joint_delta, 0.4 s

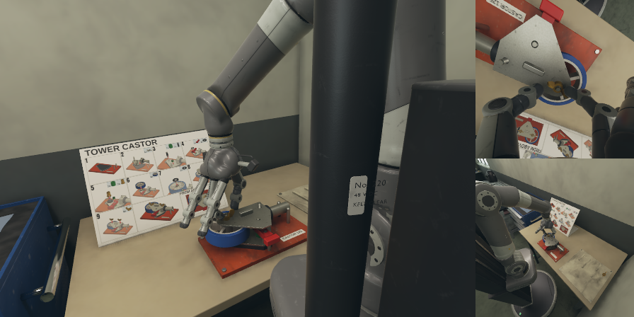R joints -16 1 26 126 -18 62 -113, 350 252 104, 0 0 -100, -74 67 0, 37, tips 0 -32 175, 30 122 159, 0 27 176, -30 122 159. Torso joints 678. Base. Camera -244 256 435, 95 -7 -31, -9 -99 -6

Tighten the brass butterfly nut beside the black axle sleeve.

R493500503503501497610496t500506501i500502498m500503501r500502498 B500500500
